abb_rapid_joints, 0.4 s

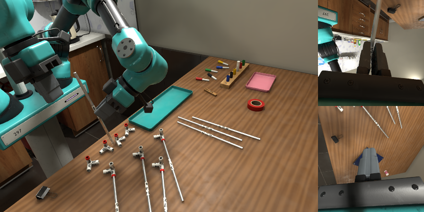R joints -14 18 112 -34 40 -67, 601 -223 298, 33 4 -94, 92 20 34, 0. L joints -23 58 67 31 84 55, 605 -106 173, -57 -55 -61, 64 -76 9, 7. Camera 1027 -472 533, -44 70 -55, 87 49 -8
T_ROB_R: MoveAbsJ [-14.2,18.0,111.7,-34.2,39.7,-66.6], vmax, fine, tool0;
T_ROB_R: g_MoveTo 0.0;
T_ROB_L: MoveAbsJ [-22.9,58.5,66.6,30.7,84.1,55.5], vmax, fine, tool0;
T_ROB_L: g_MoveTo 6.9;

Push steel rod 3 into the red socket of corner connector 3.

T_ROB_R: MoveAbsJ [-14.3,13.7,111.1,-32.7,42.7,-77.4], vmax, fine, tool0;
T_ROB_L: MoveAbsJ [-24.2,61.1,68.0,42.6,83.9,60.0], vmax, fine, tool0;
T_ROB_L: g_MoveTo 0.0;
